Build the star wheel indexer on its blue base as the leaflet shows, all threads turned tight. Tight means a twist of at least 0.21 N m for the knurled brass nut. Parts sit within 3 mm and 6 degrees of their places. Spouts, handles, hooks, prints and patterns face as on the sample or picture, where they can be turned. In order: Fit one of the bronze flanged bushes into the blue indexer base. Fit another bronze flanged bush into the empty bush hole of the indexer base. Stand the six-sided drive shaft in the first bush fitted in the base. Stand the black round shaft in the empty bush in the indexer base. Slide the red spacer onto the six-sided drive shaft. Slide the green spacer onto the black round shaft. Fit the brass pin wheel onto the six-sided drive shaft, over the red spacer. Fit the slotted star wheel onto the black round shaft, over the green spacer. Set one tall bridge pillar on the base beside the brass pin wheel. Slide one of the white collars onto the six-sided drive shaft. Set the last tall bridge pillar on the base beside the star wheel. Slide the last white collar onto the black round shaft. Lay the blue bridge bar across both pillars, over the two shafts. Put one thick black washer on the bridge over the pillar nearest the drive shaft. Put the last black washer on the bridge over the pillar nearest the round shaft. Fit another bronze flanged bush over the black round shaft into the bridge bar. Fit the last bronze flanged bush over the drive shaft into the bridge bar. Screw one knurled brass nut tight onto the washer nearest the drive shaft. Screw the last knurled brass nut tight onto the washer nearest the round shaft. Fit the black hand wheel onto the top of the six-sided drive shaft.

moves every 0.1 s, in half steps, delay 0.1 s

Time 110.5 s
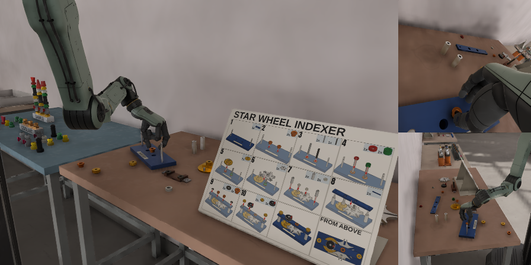C516 R454597555500600500597500477034t519530649i531583650m508582650r487548579e417546472

R497492501500470500500
R496492502500466500500
R494494501500462500500
R491494499500462500500
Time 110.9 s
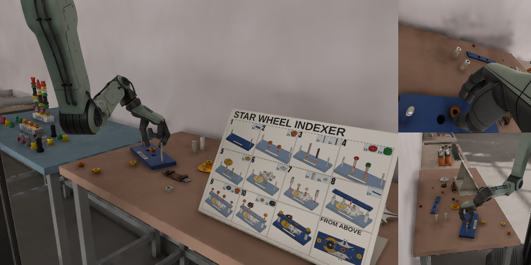C516 R453596555500600500600500501034t519529649i531583650m508582650r487548579e416548466

R490496501503464499500
R489498502503468499500
R489498502500474500500
R492500502500478500500
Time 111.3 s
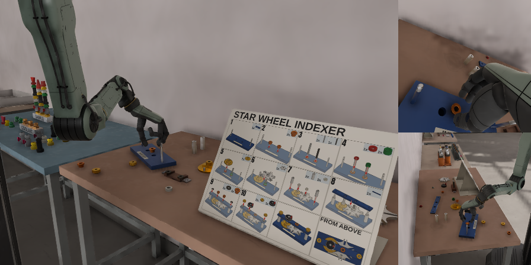C516 R451595555500600500596500527034t519529649i531583650m508582650r487548579e416550458

R494500501500484500500
R496500499500492500500
hold
hold
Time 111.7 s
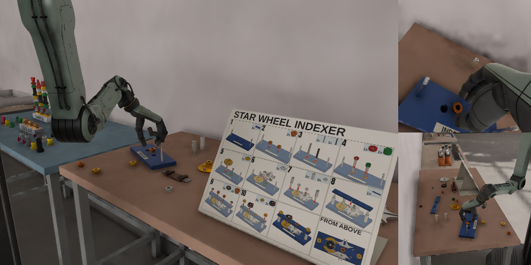C516 R450595555500600500593500537034t519529649i531583650m508582650r487548579e415551455

hold
R503508502
R505516503
R503522502
R502524501
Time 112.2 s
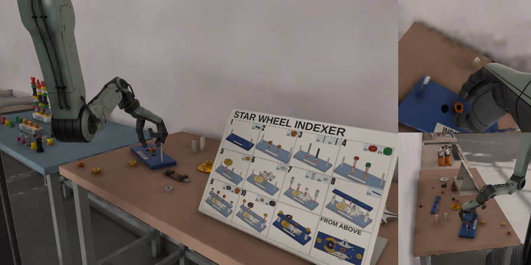C516 R450597556500600500593500537034t519529649i531583650m508582650r487548579e416551456

R500520500
R500514500
hold
hold
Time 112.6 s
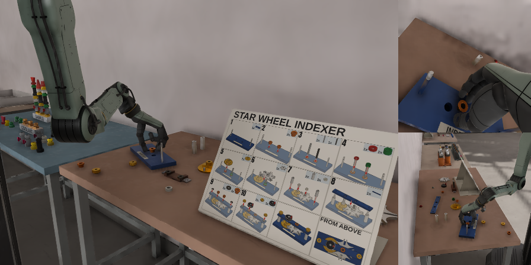C516 R451601556500600500593500537034t519529649i531583650m508582650r487548579e416551455

hold
Rt501505500i500497500m500497500
Rt501507500i500495500m500495500
hold
Rt500505500i500495500m500495500
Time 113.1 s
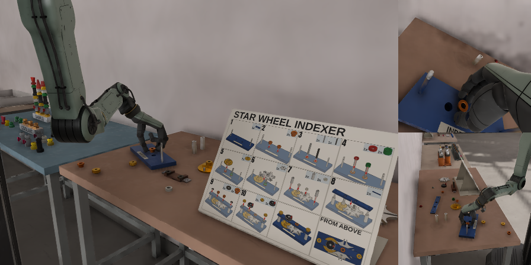C516 R451601556500600500593500537025t520535649i531579650m508579650r487548579e416551455

Rt500505500i500495500m500495500
Rt500505500i500495500m500495500
Rt500500499i500495500m500501500
Rt500506498i500498499m500498499
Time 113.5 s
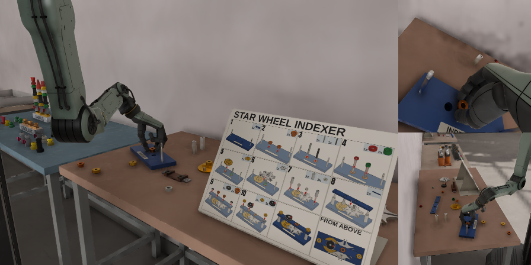C516 R451601556500600500593500537019t520537650i531575650m508575650r487548579e416551455

Rt501515495i499496498m500494497r500500497
Rt501518495i499495498m500492497r500500496
Rt501515496i499494498
Ri499493498r500500497
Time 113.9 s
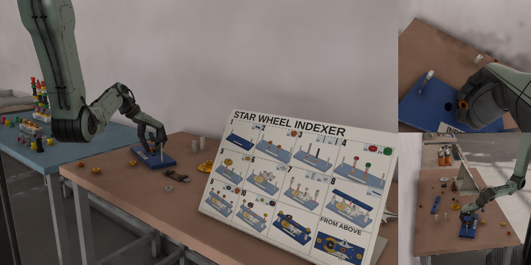C516 R451601556500600500593500537016t520539648i531574650m508576650r487549577e416551455

Rr500500497
Rr500500497
Rr500501497
R499498497503498499500t502519494i498491497m499489496r500501497
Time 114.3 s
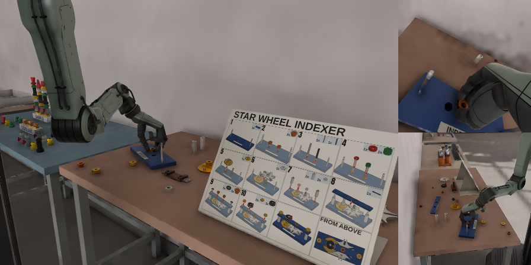C516 R451601556500600500593500537016t520539649i531574650m508576650r487549572e416551455

R499494497506498499500t502521493i498490497r500501497
R496492499511500498500r500501497
R489494502518500495500
R482498505520500494500
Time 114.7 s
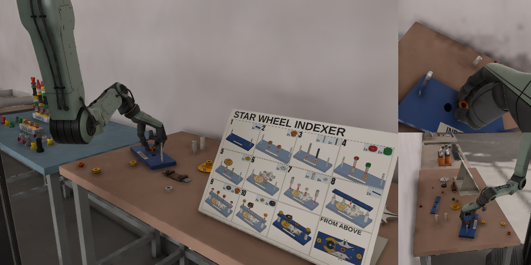C516 R450600556502600506593496537015t520540648i531574650m507575650r487550569e415552451

R479500510522500495500m500489495r500502499
R480502513520500494500
R483504511516500494500
R490506508511500498500
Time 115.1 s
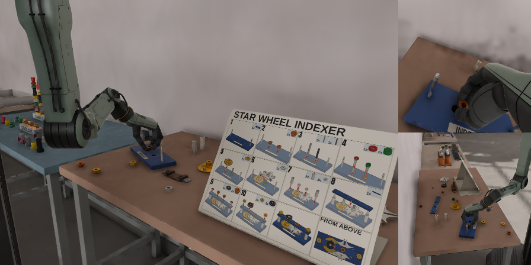C516 R446600559506597521592486536015t520540648i531574650m507575650r487552567e414552445

R495506504506500499500
hold
R501502498
R501504498
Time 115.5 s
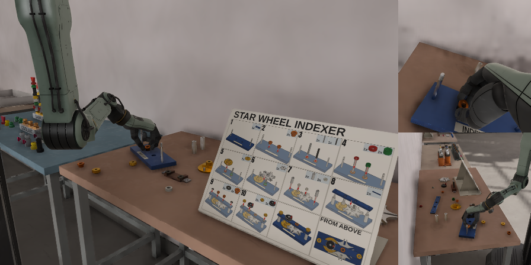C516 R445601560507597525592484535015t520540648i531574650m508575650r487552567e414552445

hold
Rt501523492i498488496m500488495
Rt501526490i497487495m500487494
Rt502529489i497485495m500485494
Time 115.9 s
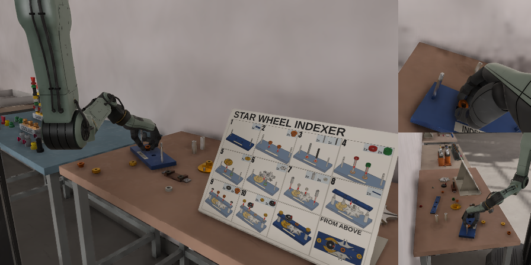C516 R445601560507597525592484535015t521540648i531574650m508575650r487552567e414552445

R499502502497500501500i497486495
R498502503494500501500
R498502503491500503500t501526491i498487496m499486494
R499502504488500504500t501521493i498489496m499488495
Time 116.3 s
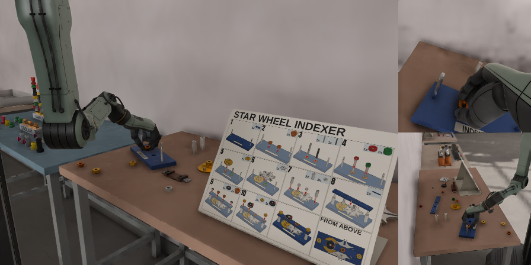C516 R445601560507597523592485535015t520540648i531574650m508575650r487552567e414552446

R501502503488500504500t500519493m500489495
R500502500491500503500t501521493m500488495
Rt501524492i498487496m500486494
R499502494t501527490i498486495m499485493
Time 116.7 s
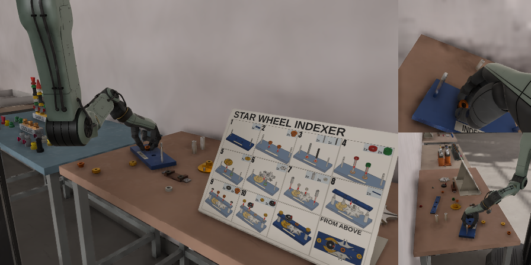C516 R444601560504599515593491537015t520540648i531574650m508575650r487552567e414552450

Rt502528489
R499500494m500484493
R499500494i497486495
hold
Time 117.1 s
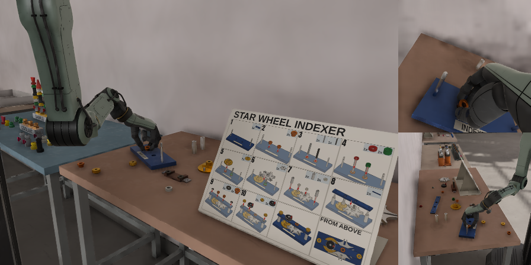C516 R444601560504599515593491537014t521541648i532573649m507575650r487552567e414552450

hold
R498502499494500501500
R500502500489500502500
R501502503486500503500
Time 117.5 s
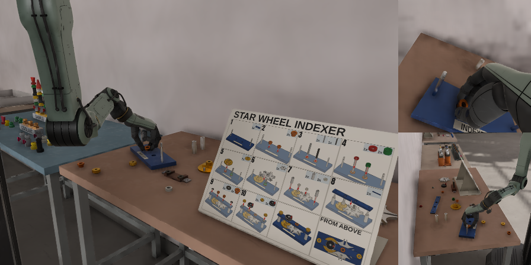C516 R444601559504599513593492537014t521541648i532574649m508575650r487552567e414552450

R501504503485500505500
R501504503485500505500t500527490
R501506503488500504500
R501506503491500503500
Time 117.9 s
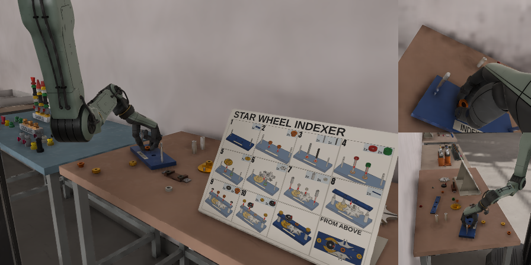C516 R445602560501600503593498537014t521541648i532573649m508575650r487552567e415551457

R501506503
R499506502497500501500
hold
R500506500
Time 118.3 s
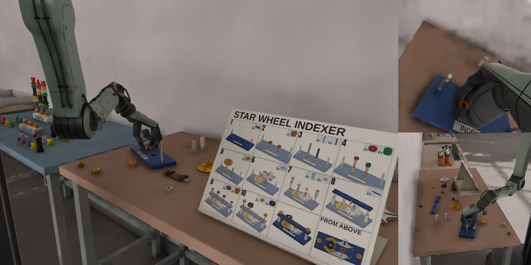C516 R445602560500600499593501537014t521541648i532573649m508575650r487552567e415550460

hold
R500506500498500499500
R497508501494500494500
R496508502492500490500
R496508502
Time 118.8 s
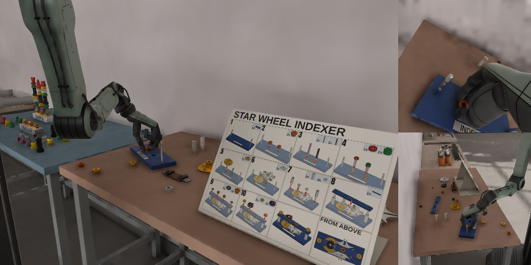C516 R445602561501600497593500537014t521541648i532573649m508575650r487552567e415550461

hold
hold
R498506499498500499500t501520493i498490497m499487494
R498502499t500507498i499497499m500495498
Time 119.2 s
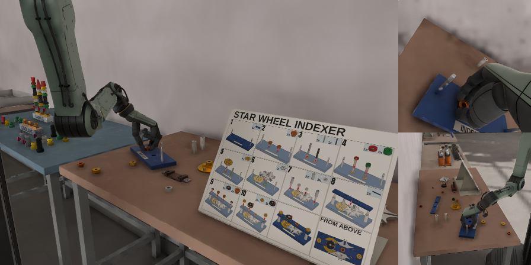C516 R444601561504600495593498537014t520541648i532573649m508576650r487552567e414549463

Rt500499500i500501500m501500500
Rm501500500
Rt500499500m500500499
R500502500t500499500i499500500m500500499
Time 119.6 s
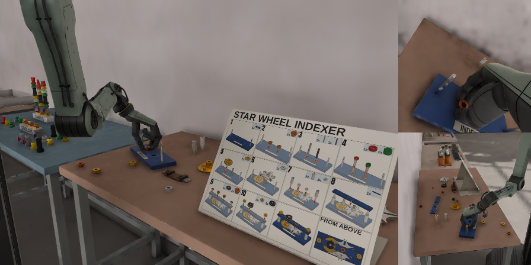C516 R444601561504600494593498537018t520540648i532575650m509578651r487552567e414549463

Rt500497500i500502500m500502500
Rt500496500i500503499m500503500
R501496498502500501500t500496500
R503490499505500503500t500496500m500501500
R504482501507500504500i499500501m500498500r500498503
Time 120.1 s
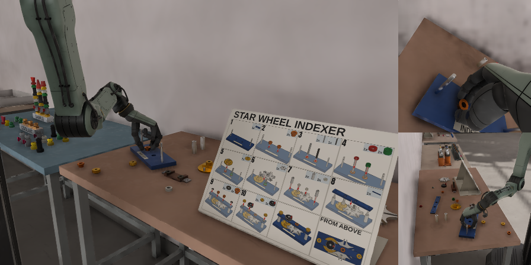C516 R444601561504600495593499537024t520536648i532578649m508581650r487552567e414549462

R506478499507500504500i499499501r500497507
R503484499505500503500m500498500r500497508
R501492498503500502500r500498507
R500496500t500500501r500499505
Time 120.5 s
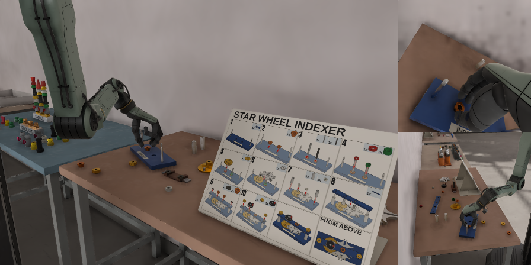C516 R445597561500600499593500537025t520534648i531578650m508579650r487549574e415550460

Ri500501500
Rr500500502
hold
R503500499t500502500i500498500m500497500
R504500501498500506500t500506500i500495500m500494500
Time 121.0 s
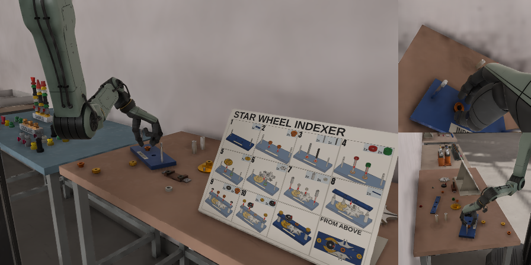C516 R445597561500600500593500537025t520534649i531578650m508579650r487548579e415550460

R506500502496500509500m500494500
R506500502497500508500t500506500i500495500m500494500
R503502499t500505500i500495500m500494500
Rt500505500i500495500m500494500
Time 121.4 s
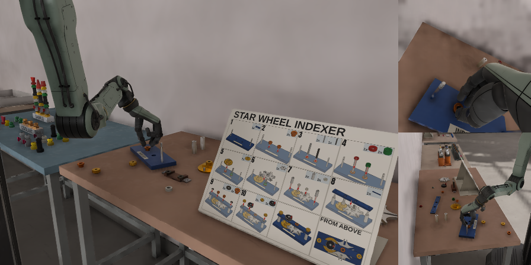C516 R446597561495600498593505537011t520541649i531572650m508571650r487548579e416550461

Rt500505500i500495500m500494500
R500502500t500505500i500495500m500494500
Rt500506500i500495500
Rt500502499i499499500m500498499
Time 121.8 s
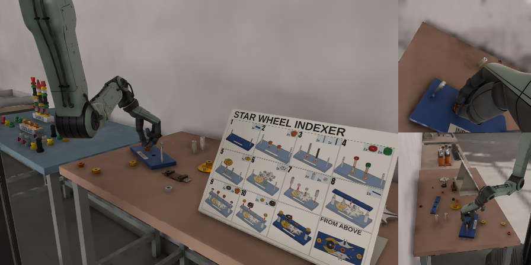C516 R446598561495600498593505537000t520547649i531566650m508563651r487548579e416550461

Rt500506498i499496499m499497498r500500499
Rt500510496i499495498m499495497r500501497
Rt501516494i499492497m499492496r500500496
Rt501508498i499496499m500496499r500500496
R500504500t500502500i500499500m500499500r500500497
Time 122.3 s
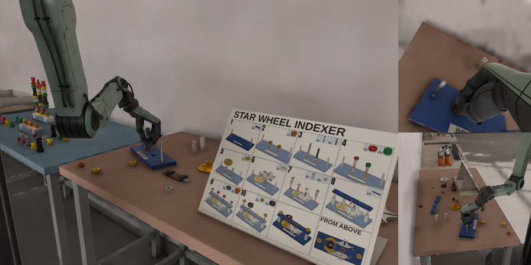C516 R446598561495600498593505537000t520552648i531562649m508561649r487549577e416550461

R500508500r500500497
R500510500r500501498
R500510500t500505498i499498499m500498499r500501500
R500510500t501510497i499496499m500496498r500501500
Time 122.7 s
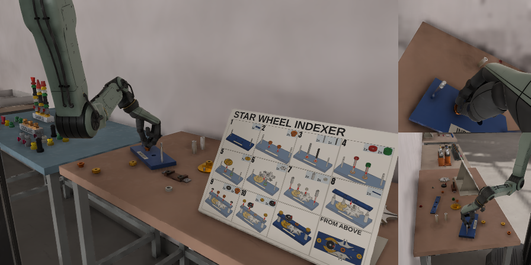C516 R446598561495600499593505537000t520550649i531562650m508561650r487549573e416550461

Rt501514495i498494498m500494497r500501498
Rt501514495r500501497
Rt501510496i499496498m499495498
R499510497r500501498
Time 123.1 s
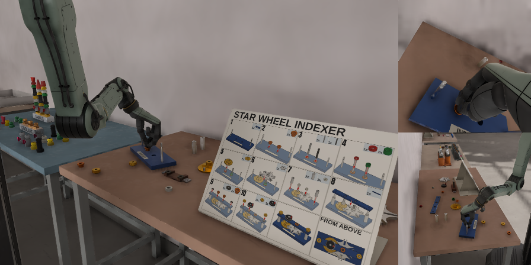C516 R446598561495600499593505537000t520552648i530562650m509561649r487550570e416550461

R499512497t501512496i499495498
R499516497t501514495i498494498m499492497
R499520497r500500499
R498524496m500493497
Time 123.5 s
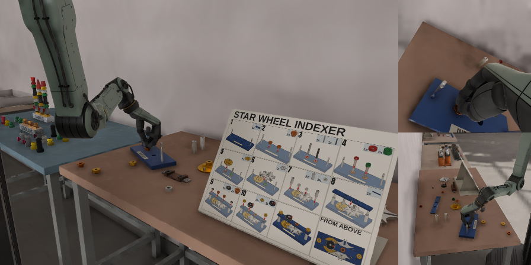C516 R446599561495600499593505537000t520552648i531562650m507560649r487551569e416550461

R498526496
R498526496r500501499
R498524496
R498522496
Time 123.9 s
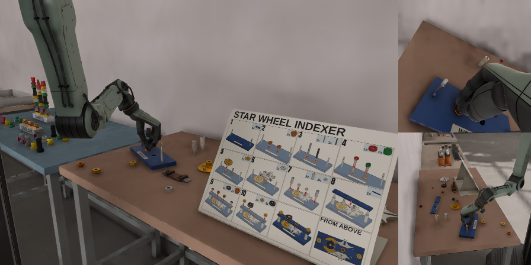C516 R446600561495600499593505537000t520552648i530562650m508559649r487551568e416550461

hold
hold
R498526496
R498530496
hold
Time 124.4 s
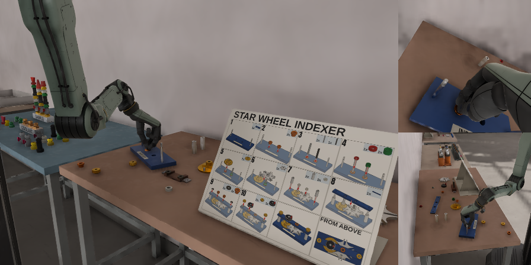C516 R446600561495600500593504537000t520552648i530562650m508559649r487552568e416550461

R496532495t501510496i499496498m499497498
Rr500499501
Rt501512496i499495498
Rt501514495i499494498m500495497
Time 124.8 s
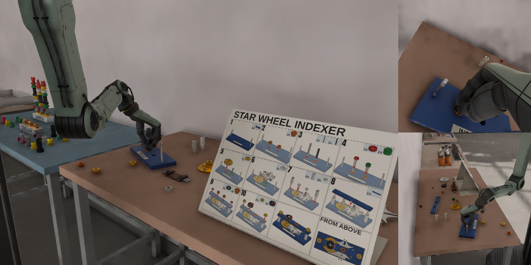C516 R446601561496600500593504537000t520551648i530562649m507560649r487551568e416550461

hold
Ri499495498r500500499
R498524496496500499500t501505497i500501499m500502499r500499502
R498516496497500498500t500490500i501510501m500512501r500499506
R497506498498500496500t500482501i501518501m500517501r499500508
R498492496499500494500t500476502i501516502m500513501r500499507
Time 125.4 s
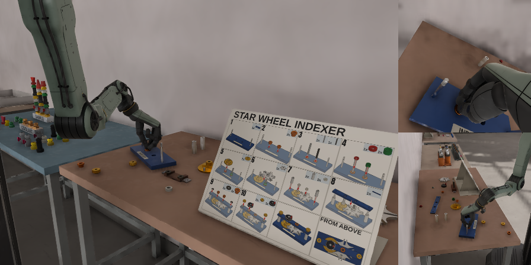C516 R446601561497600500593503537000t520549647i530565648m508566648r487550572e415550460

R499488497501500496500t500480501i500514500m500516501r500499506
R498488499502498497500t500493500i500506500m500509500r500498504
R500494500m500505500r500499502
Rt500502500
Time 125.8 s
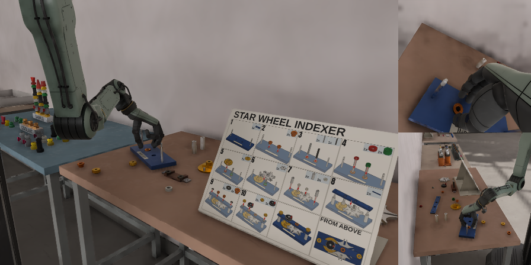C516 R446599561500600500593500537036t520527649i531582650m508583650r486549579e415550460

Rm500499500
hold
R500498500t500502500i500499500
R504490498t500502500
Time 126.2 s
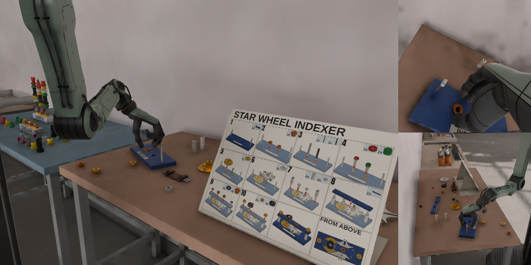C516 R446599561500600500593500537035t520529649i531583650m508583649r487548580e415550460

R511484498500498500500t500506499i499497499m500498499r500500498
R530482491500492500500t499500500i500499500m500500501r500500499
R549482484500488500500m500500501r500500501
R567484475500486500500r500500501
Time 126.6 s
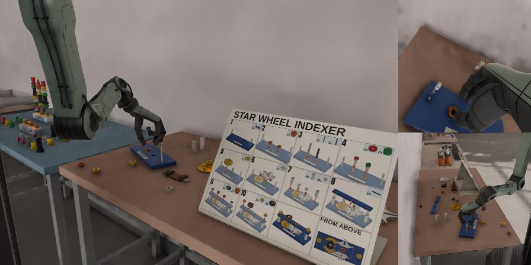C516 R449596560500600500592500540029t520533648i531581649m508582649r487548579e416550459

R581486467500484500500t500499500m500499500
R587488459500482500500
R587490454500480500500
R586492449499480497500
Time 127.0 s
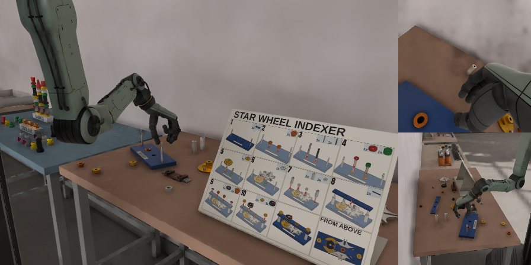C516 R466592553499600500586501551032t519531648i531581650m508582650r487548580e418551453

R585494448501482498500
R581496443500482500500
R578498439498480499500
R578498436499480497500
